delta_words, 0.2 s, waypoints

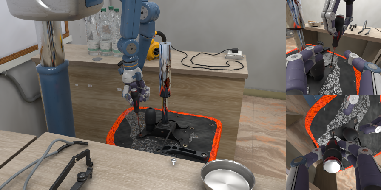R -40 539 1113, 10 100 3, 70 -9 71, 25, tips 0 -24 145, 12 18 146, -12 18 146. L -35 573 1206, 7 13 -99, -100 0 -8, 50, tips 0 34 145, 12 -33 147, -12 -33 147. Camera 1364, -1 42 91, 100 2 0

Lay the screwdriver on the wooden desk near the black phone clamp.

R down 3 away 1 tipaway 1 cw 6 close 15t500523491i500481493m500482493 L right 0 open 1t500500500i500500500m500500500
